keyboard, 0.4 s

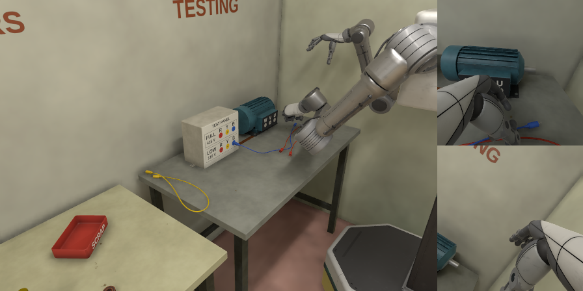R 494 293 1570, -35 88 32, -65 -47 60, 104, tips 9 -10 133, 25 112 135, 7 113 135, -11 113 131. L 362 586 1457, 24 80 56, 93 -1 -38, 10, tips 17 -32 122, 18 -69 124, 7 -47 80, -11 -43 71. Base. Camera 649, -2 45 90, 100 4 0

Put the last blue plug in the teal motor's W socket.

L> d4 f20 w9 e2
